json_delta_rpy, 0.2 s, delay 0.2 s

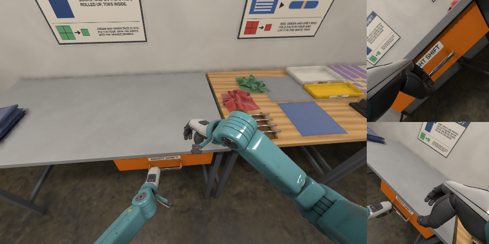R 442 -66 1008, 4 24 -97, 97 21 9, 42, tips 15 19 124, 21 76 125, 4 76 125. L 468 80 719, 34 -3 -94, -94 6 -34, 6, tips 15 -37 125, 21 -57 125, 4 -58 125. Base. Head -6 46. Camera 122 -8 1448, 69 -7 -72, -10 -99 0

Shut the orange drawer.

{"right": {"grip": 0.48, "thumb": {"thumb_x": -0.1, "thumb_y": -3.7, "thumb_z": 0.0}, "index": {"index_x": 0.0, "index_y": 2.9, "index_z": 0.0}, "middle": {"middle_x": 0.0, "middle_y": 2.7, "middle_z": 0.1}}, "left": {"grip": 0.10, "thumb": {"thumb_x": 0.1, "thumb_y": 1.9, "thumb_z": 0.0}, "index": {"index_x": 0.0, "index_y": -2.8, "index_z": -0.6}, "middle": {"middle_x": 0.4, "middle_y": -3.3, "middle_z": -0.4}}}
